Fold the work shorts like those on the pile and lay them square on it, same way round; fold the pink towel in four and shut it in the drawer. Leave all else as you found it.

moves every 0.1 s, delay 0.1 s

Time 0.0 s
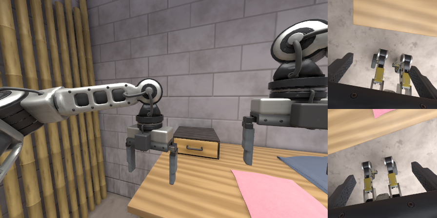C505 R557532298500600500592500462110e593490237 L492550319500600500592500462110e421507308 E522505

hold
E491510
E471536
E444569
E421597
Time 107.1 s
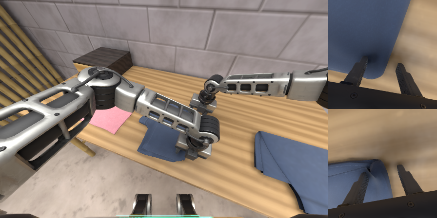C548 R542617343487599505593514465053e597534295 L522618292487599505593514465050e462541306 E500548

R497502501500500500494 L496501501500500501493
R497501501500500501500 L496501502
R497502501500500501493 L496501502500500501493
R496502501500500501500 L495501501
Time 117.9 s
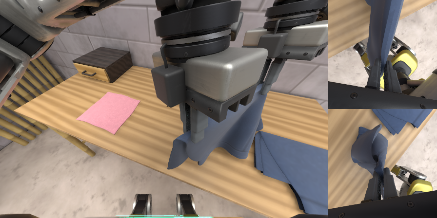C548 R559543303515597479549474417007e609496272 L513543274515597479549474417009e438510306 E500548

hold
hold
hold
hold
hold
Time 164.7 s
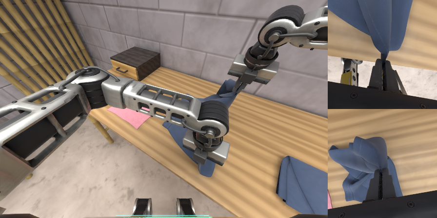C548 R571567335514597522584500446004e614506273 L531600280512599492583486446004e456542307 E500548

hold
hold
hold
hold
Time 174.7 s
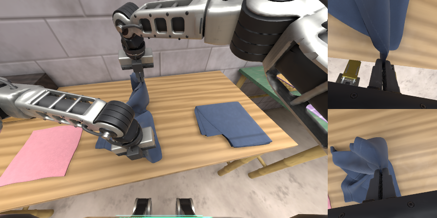C548 R475567354496597525599500517004e540509304 L483600286514599503598486516004e404541296 E500548

R494500498500499500500 L497500500 B500500496
R495500499
R496500499500499500500 L498500499500499500500
R496500497 L498500497 B501500500
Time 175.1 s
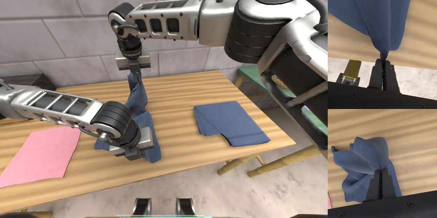C548 R473567354496597525598500518004e538510303 L482600286514599503597486518004e403541295 E500548

R497499494500499500500 L498500494 B505500499
R498499491 L499500491 B508500499
R499500490 L500500490 B511500500
R499500489 L500500489 B512500500
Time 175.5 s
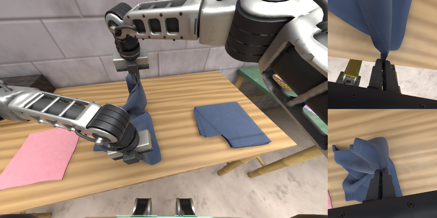C548 R472567351495597525598500519004e538509302 L481600283514599503597486519004e402541294 E500548

R500499491 L500500490 B511500500
R501500494 L500500493 B507500500
R500500496 B503500500
hold
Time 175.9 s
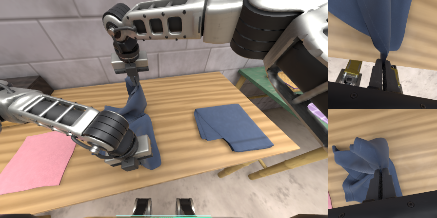C548 R472567347495597525598500519004e539508303 L481600280514599503597486518004e403542295 E500548

R500499499
hold
hold
L500500500500499500500
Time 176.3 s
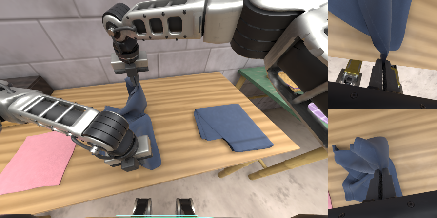C548 R472567347495597525598500519004e539508303 L481600280514599503597486518004e403542295 E500548

hold
hold
hold
R508500503501500500500 L508490502500500502500
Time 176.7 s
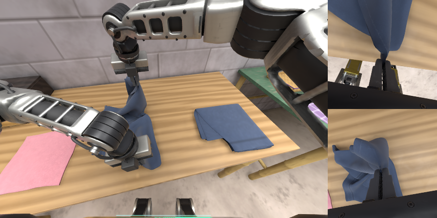C548 R472567347495597525598500519004e540508303 L481600280514599503597486519004e403542295 E500548

R517501505 L516480503499500504500
R522501508502500501500 L520479504499500505500
R521502508 L520483504499500505500
R519503508502500500500 L520486504499500505500
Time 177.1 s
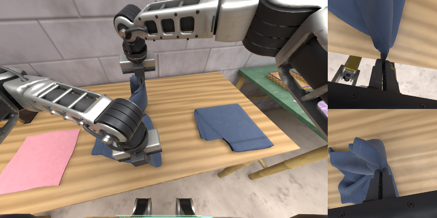C548 R478568349494596527598500519004e545507304 L487593281508600502598491519004e412538301 E500548

R519504509502500500500 L521489504499500504500
R518504510502500500500 L521493504499500504500
R518504510502500501500 L521497504499500504500
R517506511 L522502505499500504500
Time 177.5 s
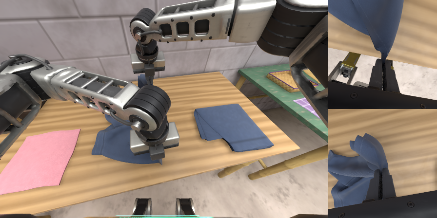C548 R486569353494595530598500519004e552508304 L496589283502600500598498519004e426535306 E500548

R517508512501500502500 L524507505499500503500
R516511513501500503500 L525512505500500502500
R516513514501500503500 L525517505500500502500
R516516515501500502500 L526521505500500502500
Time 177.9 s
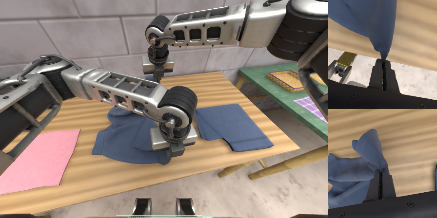C548 R493573358491595531598503519004e559510305 L507592285497600500598503519004e438536308 E500548

R515517515501500502500 L526522506500500502500
R514517513501500503500 L524521505499500502500
R513517513501500503500 L522520505499500502500
R513518512500500503500 L520518504500500502500
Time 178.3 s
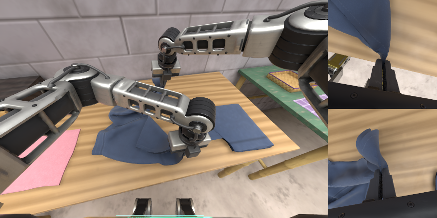C548 R500581364488594532598506519004e564515306 L517602287494600498598507519004e450541308 E500548

R512518510 L519516503500500502500
R512518509500500502500 L518515503500500502500
R511519509500500502500 L517515503500500502500
R510520508500500503500 L516514504500500502500
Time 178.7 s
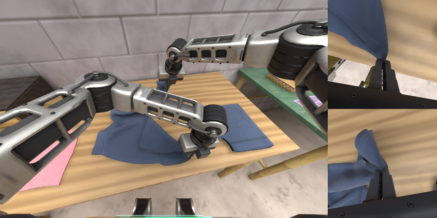C548 R505589369485594532598509519004e567521306 L525609288490600498598510519004e460544306 E500548

R510521508 L515514504500500502500
R510521507500500502500 L514514503499500502500
R508520506499500502500 L512512502499500502500
R505513504 L507507501500500501500
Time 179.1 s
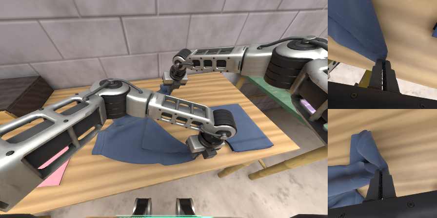C548 R509598372482593531597513520004e569527306 L531615290487599497597513519004e468547303 E500548

R501504501500500501500
L500500500
hold
hold
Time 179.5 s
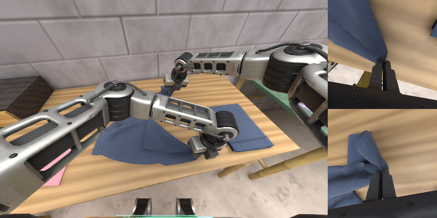C548 R510600372481593531597514520004e570529306 L533616290487599497597514519004e470548302 E500548

hold
R500500500
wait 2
R504510504 L503504501
R509526509501501501500 L506510501
R512535512501501502500 L509514501
R512534512502500503500 L508513502
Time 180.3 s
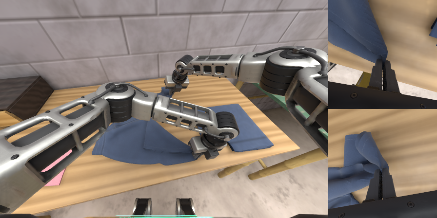C548 R512605374480593531597514519004e569533306 L534618290487599497597514519004e471549301 E500548

R510526510 L507510501
R508518507502500502510 L506507501500500500510
R505510505501501501507 L505504501500500499505
R504504502501501499518 L503501501500500499509
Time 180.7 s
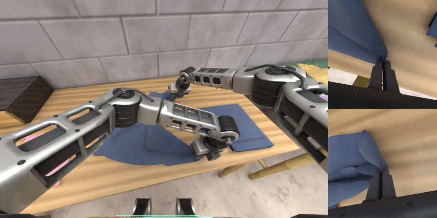C548 R516616378477592533597517520004e569541305 L537622291486599497597514519007e474551299 E500548

R501500501 L502500501501500498500
R501499501500500499511 L502500500501500498508
R502500500500500498500 L502500500500500498500
R502500500 L502500501500500497500
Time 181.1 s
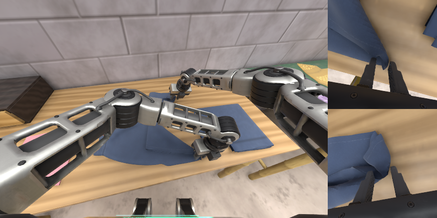C548 R517617379478592534597516519033e568542306 L538623291489599498597511519025e474551299 E500548

R504499500500500498500 L505500501501500496500
R507498501500500497505 L508500501501500495500
R510497501499500497500 L511500502501500493500
R511495500499500497500 L513500503502500493503
